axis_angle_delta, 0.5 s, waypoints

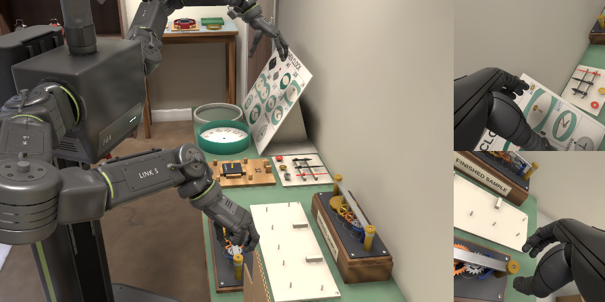R 471 -176 109, 0 0 -100, 100 7 0, 35, tips 10 16 104, 21 63 105, 6 64 106, -8 34 50, -18 34 44. L 380 424 313, 0 0 -100, -100 0 0, 81, tips 13 10 103, 18 -89 104, 3 -90 105, -11 -90 102, -24 -88 86. Base. Camera 675 -824 694, -28 83 -48, 95 32 0

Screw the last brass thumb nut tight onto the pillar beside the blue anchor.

right position: -1.5 -0.7 5.8; rotation: -0.51 0.83 0.25 0.1; gripper: 5.9; thumb: 0.2 -1.3 0.0; index: -0.1 1.2 0.1; middle: 0.0 1.1 0.0; ring: 0.0 -0.1 0.5; little: 0.1 -0.1 0.5
base: 0.0 0.0 0.0
